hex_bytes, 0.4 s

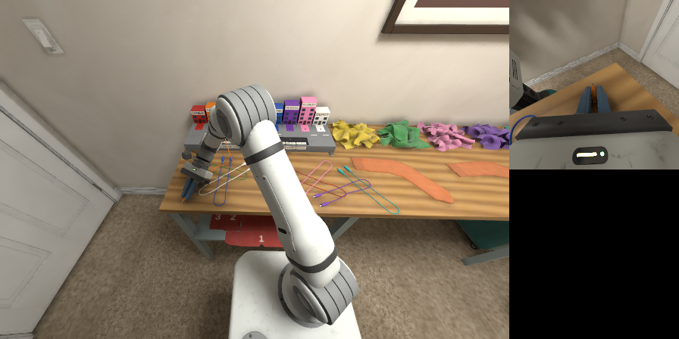R -264 563 350, -41 54 -73, -87 0 49, 10. Base. Camera 578, 0 76 65, 100 0 0

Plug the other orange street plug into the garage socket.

89F83C6A88047E7802FFF800800800
